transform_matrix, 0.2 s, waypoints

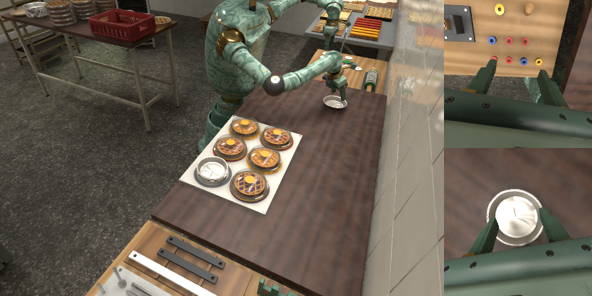R 624 -80 72, 31 30 -90, 70 -71 1, 68. L 474 334 139, 9 -1 -100, -17 -99 0, 68. Base. Camera 678 -1430 790, -35 67 -66, 89 46 0
right matrix: 0.639 0.703 0.313 0.624 0.636 -0.711 0.300 -0.080 0.433 0.007 -0.901 0.072; gripper: 0.068
left matrix: 0.981 -0.172 0.088 0.474 -0.171 -0.985 -0.012 0.334 0.088 -0.003 -0.996 0.139; gripper: 0.068
base: 0.000 0.000 0.000

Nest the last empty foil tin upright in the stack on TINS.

right matrix: 0.628 0.714 0.310 0.628 0.640 -0.700 0.316 -0.075 0.442 0.000 -0.897 0.055
left matrix: 0.981 -0.172 0.088 0.474 -0.171 -0.985 -0.013 0.333 0.088 -0.002 -0.996 0.139
